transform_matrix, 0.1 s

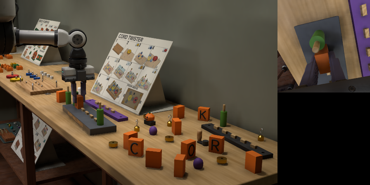R 592 272 58, 0 0 -100, 100 -9 0, 21. Base. Camera 16 -1101 434, 51 83 -23, 86 -52 0
matrix: 0.092 0.996 0.001 0.592 0.996 -0.092 0.002 0.272 0.002 0.001 -1.000 0.058; gripper: 0.021
base: 0.000 0.000 0.000

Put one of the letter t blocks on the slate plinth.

matrix: 0.092 0.996 0.001 0.592 0.996 -0.092 0.000 0.272 0.000 0.001 -1.000 0.056; gripper: 0.035
